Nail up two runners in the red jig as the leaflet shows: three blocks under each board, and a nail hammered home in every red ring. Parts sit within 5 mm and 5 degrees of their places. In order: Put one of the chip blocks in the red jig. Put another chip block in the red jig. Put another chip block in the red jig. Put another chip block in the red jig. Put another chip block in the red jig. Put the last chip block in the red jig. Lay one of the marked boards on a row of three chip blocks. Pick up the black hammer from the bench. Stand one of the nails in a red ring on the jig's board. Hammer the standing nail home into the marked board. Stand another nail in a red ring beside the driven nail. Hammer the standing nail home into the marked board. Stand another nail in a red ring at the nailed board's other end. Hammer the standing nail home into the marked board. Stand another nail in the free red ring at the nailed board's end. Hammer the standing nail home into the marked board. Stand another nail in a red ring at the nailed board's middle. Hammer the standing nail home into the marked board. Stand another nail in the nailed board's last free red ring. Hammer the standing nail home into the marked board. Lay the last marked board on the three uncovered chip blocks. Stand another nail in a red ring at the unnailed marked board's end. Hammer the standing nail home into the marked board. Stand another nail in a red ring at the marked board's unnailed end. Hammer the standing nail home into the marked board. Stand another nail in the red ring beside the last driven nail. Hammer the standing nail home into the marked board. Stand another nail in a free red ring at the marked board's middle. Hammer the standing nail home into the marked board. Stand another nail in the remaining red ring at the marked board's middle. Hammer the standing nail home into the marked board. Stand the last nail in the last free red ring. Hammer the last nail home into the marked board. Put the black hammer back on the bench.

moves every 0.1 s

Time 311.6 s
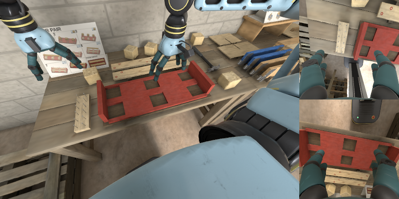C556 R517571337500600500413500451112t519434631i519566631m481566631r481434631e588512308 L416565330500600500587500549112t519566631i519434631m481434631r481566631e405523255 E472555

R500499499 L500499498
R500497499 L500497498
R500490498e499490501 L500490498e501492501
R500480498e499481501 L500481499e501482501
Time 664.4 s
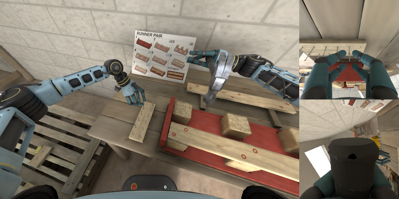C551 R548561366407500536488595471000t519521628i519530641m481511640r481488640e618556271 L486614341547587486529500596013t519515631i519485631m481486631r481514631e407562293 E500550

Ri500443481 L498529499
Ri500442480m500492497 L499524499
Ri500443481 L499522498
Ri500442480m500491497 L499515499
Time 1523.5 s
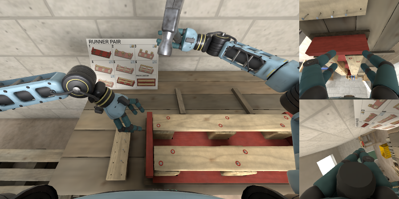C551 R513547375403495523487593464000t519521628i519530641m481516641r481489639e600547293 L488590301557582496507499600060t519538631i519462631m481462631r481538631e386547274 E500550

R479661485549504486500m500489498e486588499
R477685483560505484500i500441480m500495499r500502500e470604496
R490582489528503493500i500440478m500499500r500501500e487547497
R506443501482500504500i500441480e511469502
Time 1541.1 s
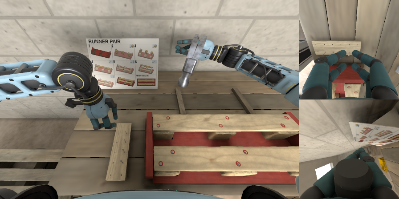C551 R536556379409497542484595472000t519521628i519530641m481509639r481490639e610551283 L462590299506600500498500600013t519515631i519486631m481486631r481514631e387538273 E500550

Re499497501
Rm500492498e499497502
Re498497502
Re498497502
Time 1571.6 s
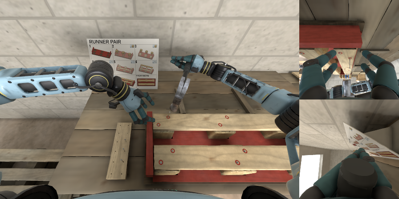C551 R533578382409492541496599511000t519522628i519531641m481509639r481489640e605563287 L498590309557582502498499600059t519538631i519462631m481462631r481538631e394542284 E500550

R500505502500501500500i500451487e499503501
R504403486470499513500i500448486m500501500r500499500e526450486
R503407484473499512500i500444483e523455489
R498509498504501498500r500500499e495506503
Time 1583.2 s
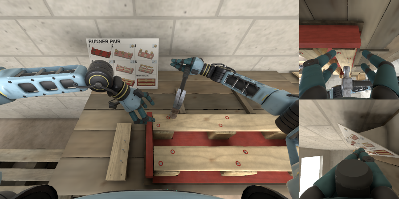C551 R532585380409494541498600510000t519521628i519530641m481511640r481489640e605563286 L498590309557582501498500600059t519538631i519462631m481462631r481538631e394542283 E500550

R500498496498501500500m500501500r500500499e502500499
R515377504463498516500r500502500e520436496
R525316508445497525500e516408499 Le502500501
R517371504459498519500i500446483e506437501
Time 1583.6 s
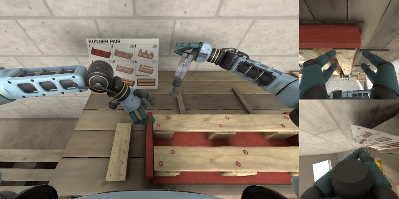C551 R537550382409494541482595474000t519520629i519529641m481520641r481489640e608555285 L498590309557582501498500600059t519538631i519462631m481462631r481538631e394542283 E500550

R500497496496500501500i500456489m500488498e500495501
R483620491533503482500i500454488m500492499e493557502
R474683489554506473500i500449485m500495499r500499500e477593506
R481627490i500448486m500499500e481568503
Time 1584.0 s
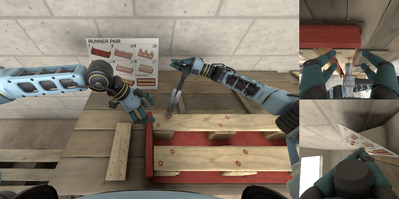C551 R532586380409494541498600509000t519522628i519531641m481512640r481489640e605563286 L498590309557582501498500600059t519538631i519462631m481462631r481538631e394542283 E500550

R499497497499502500500i500444483m500498500r500500499e503500497
R516377503463497517500m500499500r500503499e519438497
R526316507444495526500i500440479m500501500r500502499e514405499
R518371503458496520500i500453487m500494499e505435501
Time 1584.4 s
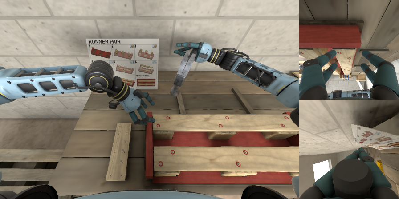C551 R537550382409493541481595474000t519520629i519529641m481519641r481490639e608555285 L498590309557582502498500600059t519538631i519462631m481462631r481538631e394542283 E500550

R500498497495500500500i500454488m500493499e500497501 Le501502501
R482620492533504482500i500452487m500492499e493561502
R474683490554506473500i500450487e477595505
R482626490539505481500i500446484m500497499e481566503
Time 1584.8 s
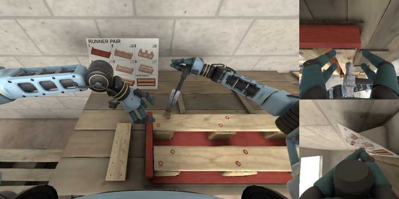C551 R532586380409494542498600509000t519522628i519531641m481513640r481490639e605564286 L498590309557582501498500600059t519538631i519462631m481462631r481538631e394542283 E500550

R499497496498501501500i500446484m500499500e502499499
R516377503463497517500i500442481m500498499r500502500e519435498
R526317507444495526500m500499500r500500501e514404500
R518371504458496520500i500449485e505436500
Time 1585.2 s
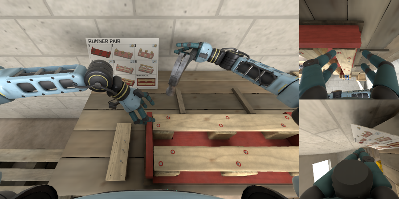C551 R537550382409493541482595475000t519521628i519530641m481519641r481490640e608554285 L498590309557582501498500600059t519538631i519462631m481462631r481538631e394541283 E500550

R500498497495500501500i500448485m500488498e499502499
R482620491533504482500i500445482m500490498e493561503
R474683489554506473500m500496499r500502499e477593505
R482627490539505481500i500440479m500501500e481564502
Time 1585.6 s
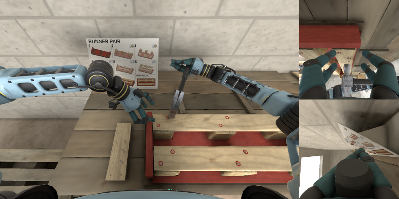C551 R532586380409494541498600510000t519521628i519530641m481510640r481491640e605564286 L498590309557582501498500600059t519538631i519462631m481462631r481538631e394542283 E500550

R499498497498501500500i500442480r500500499e502499498
R510423501474499510500i500440478r500499500e516458498
R512440503476500507500i500441479e511463501
R506490502487500501500m500498500e500487503
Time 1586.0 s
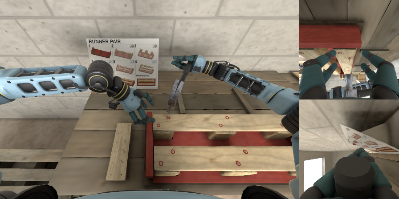C551 R535573380409496542493599493000t519521628i519530641m481515640r481489639e607561286 L498590309558582502498499600059t519538631i519462631m481462631r481538631e395542284 E500550

R503511503i500441479m500493499e496499504
Re497501503
Rm500491499
Rm500490499
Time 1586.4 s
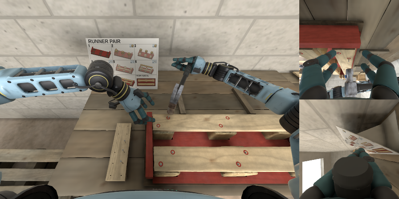C551 R535576381409498542494600493000t519521628i519530641m481518641r481489639e606561285 L498590309557582501498500600059t519538631i519462631m481462631r481538631e394542283 E500550

R499497497m500489498
R498490497495500502500m500487498
R497475495495500504500m500487498e504491498
R502433497484499511500e507470498
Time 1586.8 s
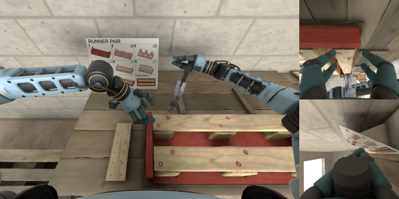C551 R535572380409496542492599493000t519521628i519530641m481516641r481489639e607561285 L498590309557582501498500600059t519538631i519462631m481462631r481538631e394542283 E500550

R511377502465497519500m500489498e503442501
R511401502m500488498e501452501
R497505496497500499500m500486497e499501501 Le501500501
R482621491531504482500e492558503
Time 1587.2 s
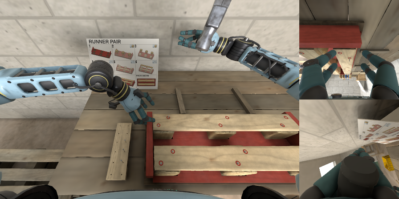C551 R537553381409494541483595476000t519521628i519530641m481506639r481489639e609549285 L499590309558582502498499600059t519538631i519462631m481462631r481538631e395542284 E500550

R474682489552506473500m500494498e478592504
R482627491537505481500m500503501e481566502
R500499496498501500500m500502500e502499500
R516380503463497517500r500502500e519437497
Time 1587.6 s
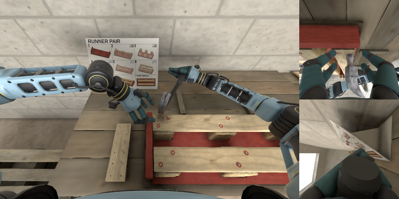C551 R532582379410494542496600506000t519521628i519530641m481511640r481489639e604569284 L498590309557582501498500600059t519538631i519462631m481462631r481538631e394542282 E500550

R525320507445495526500r500501500e514406500
R517373503458496520500i500457490m500494499e505437501
R499498497495500501500i500461492m500492499e499497501
R482620492532504483500i500459491m500494499
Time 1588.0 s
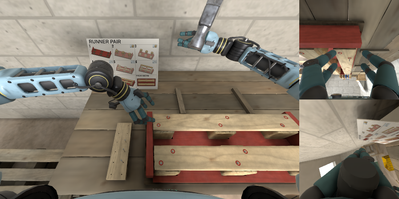C551 R536553381409494541483595475000t519522628i519532641m481513640r481490640e609549285 L499590309558582502498499600059t519538631i519462631m481462631r481538631e395542284 E500550

R475681489553506473500i500453489m500496499e478592505
R483626490538504481500i500450488e481565501
R500498496499501500500i500448486e502498499
R514380504463498517500i500446485e519437497
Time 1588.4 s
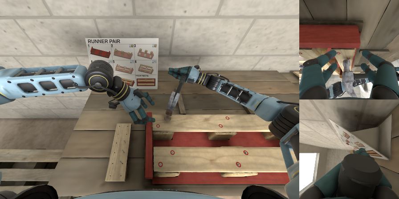C551 R532583378409494541496600505000t519522628i519532641m481511640r481489640e604569285 L498590309557582501498500600059t519538631i519462631m481462631r481538631e394542282 E500550

R524319508447497525500i500444483r500501500e516407497
R517373504461498518500i500447485m500498500
R500498496497500500500i500453488m500494499
R483619491533503482500i500451487m500495499
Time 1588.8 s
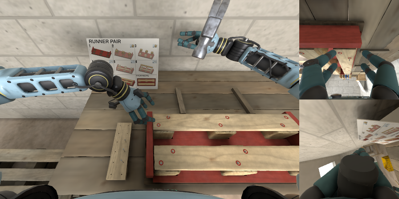C551 R536553381409494541483596476000t519522628i519531641m481513640r481489640e609548285 L499590309558582502498499600059t519538631i519462631m481462631r481538631e395542284 E500550

R475681489553505473500i500448485m500494499e477596505
R482625490538505481500i500445484m500497500e481567502
R499497496499502501500i500444482m500498500e502498500
R515379503464498517500i500442481m500499500e519435499
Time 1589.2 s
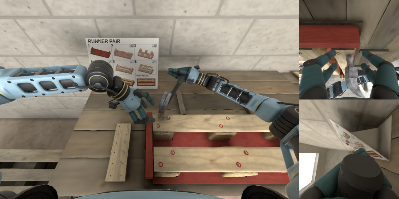C551 R532583378410494543496600507000t519521628i519531641m481513640r481489640e605569284 L498590309557582501498500600059t519538631i519462631m481462631r481538631e394542283 E500550

R525319508447495526500i500440479e515408499
R518372504460496519500i500452487e505436501
R500497497496500500500i500458491e499497501 Le501501501
R482618491532504482500i500456490m500490498e492558504
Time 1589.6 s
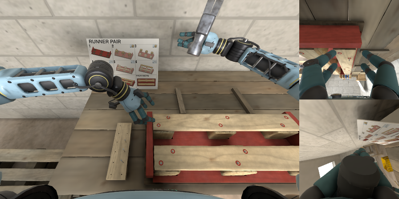C551 R536554381409494541484596478000t519522627i519532641m481512640r481489640e610549285 L499590309558582502498499600059t519538631i519462631m481462631r481538631e395542284 E500550

R474680489553506473500i500451487m500495499e477594505
R483624490538504481500i500447486m500499500e481565502
R500497497499501501500i500446485e501500500
R515379503464498517500e520436497
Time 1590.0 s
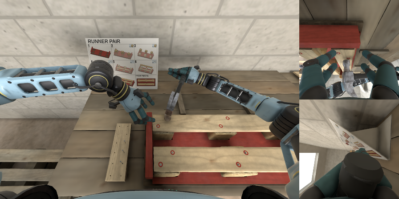C551 R532583378409494542496600506000t519522628i519532641m481511640r481488640e604569284 L498590309557582501498500600059t519538631i519462631m481462631r481538631e394542283 E500550

R524318508447496526500i500442481e515407498
R517372504461497519500i500449486m500494499
R500496496496500500500i500457490m500490498
R483617491533504482500i500457491m500492498
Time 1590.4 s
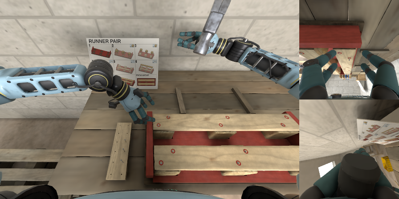C551 R536553380409494541484596477000t519522627i519532641m481510640r481489640e610548285 L499589309558582502498499600059t519538631i519462631m481462631r481538631e395542284 E500550

R475680489553506473500i500452488m500497499e477595505
R483624490538505481500i500451489m500501500e481566502
R500497496499501500500i500446485m500498500e502497499
R516379503464497517500i500444484m500500501e519437498
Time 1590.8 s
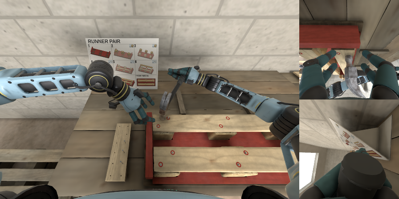C551 R532583378410494542497600507000t519522627i519532641m481511640r481489640e605569284 L498590309557582501498500600059t519538631i519462631m481462631r481538631e394542283 E500550

R525319508446495526500i500442482e515407498
R517372504460497520500i500450486m500495499
R499497497496500500500i500458491m500490499
R483618491533504482500m500490498e492559503
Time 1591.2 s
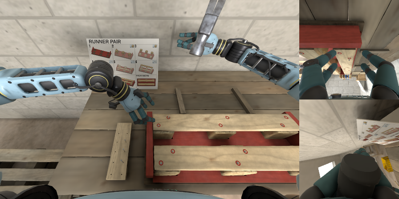C551 R536554380409494541484596478000t519522627i519532641m481512640r481489640e610549285 L499590309558582502498499600059t519538631i519462631m481462631r481538631e395542284 E500550

R475679489553505473500i500452488m500496499e476594506
R483623490538505481500i500451489e481565503
R499497497498502500500i500449487m500499500e502499500
R511424501475499510500i500445484e516457498
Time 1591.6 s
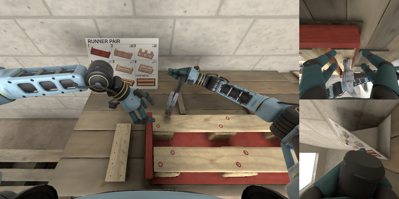C551 R532584378409494542497600506000t519523627i519533641m481511640r481488640e605569284 L498590309557582501498500600059t519538631i519462631m481462631r481538631e394542283 E500550

R512441503478500507500i500442483e511464500
R507490503488500501500i500441481m500499500e499489505
R503511503i500441481e496500505
Ri500439479m500497499e498501502
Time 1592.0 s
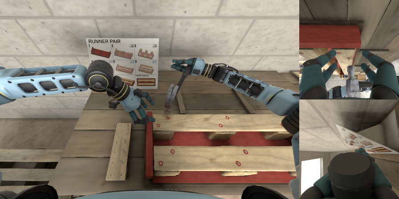C551 R535577380409498542495600495000t519522628i519531641m481519641r481489640e607561285 L498590309557582501498500600059t519538631i519462631m481462631r481538631e394542283 E500550

Ri500440480m500492499
Ri500439478
R500496497495500501500i500440480m500486497
Ri500439478m500489498
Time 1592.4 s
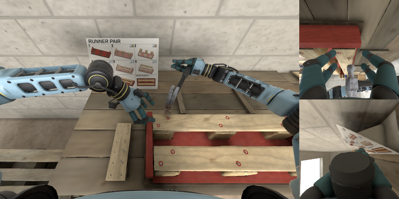C551 R535577379410498543495600496000t519522628i519531641m481516640r481490640e608561285 L498590309557582502498500600059t519538631i519462631m481462631r481538631e394542283 E500550

Ri500440480m500487497
Ri500439478
R498489498495500502500i500441480
R496474496495499505500
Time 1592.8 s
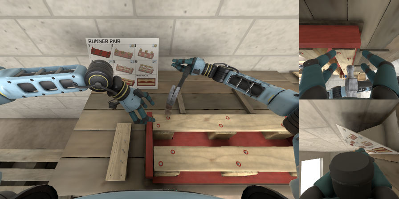C551 R535577379410497543495600495000t519521628i519530641m481512639r481490640e608561284 L498590309557582501498500600059t519538631i519462631m481462631r481538631e394542283 E500550

R500433499485498512500i500439478
R510380505465497520500m500493499e502445502 Le501501501
R510402504469498516500m500493499e501452503
R497504496497500500500i500441480e498501502
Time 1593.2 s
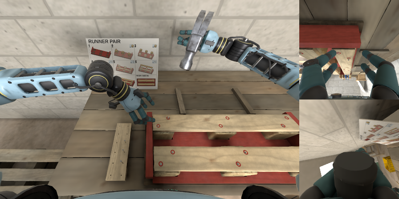C551 R537546381409492541479593471000t519521628i519530641m481509639r481490640e609549284 L499590309557582501498500600059t519538631i519462631m481462631r481538631e394542283 E500550

R482617489530503483500i500439478m500490498e491557504
R475677487551505474500m500496499e477589505
R483622489536505482500m500503501e481563503
R500498497498502501500e502499500
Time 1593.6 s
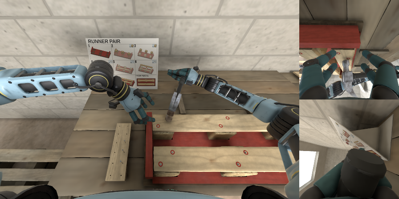C551 R530590377409493541499599515000t519521628i519530641m481506639r481489640e604570285 L498590309557582501498500600059t519538631i519462631m481462631r481538631e394542283 E500550

R515383505464498516500m500504501e519439497
R523323510447496525500i500441480e515412499 Le501501501
R516375506461497519500i500446483e506438500
R500497496496500500500i500457490m500491499e500499500
